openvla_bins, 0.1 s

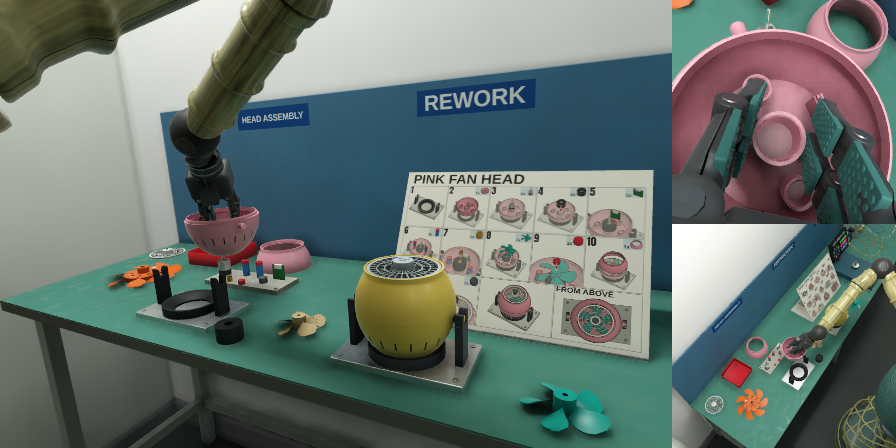R -243 -11 939, 1 65 76, 99 -9 6, 39. Base. Camera 366, -7 -97 -21

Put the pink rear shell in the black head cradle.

116 134 123 127 115 127 67 128 128 128
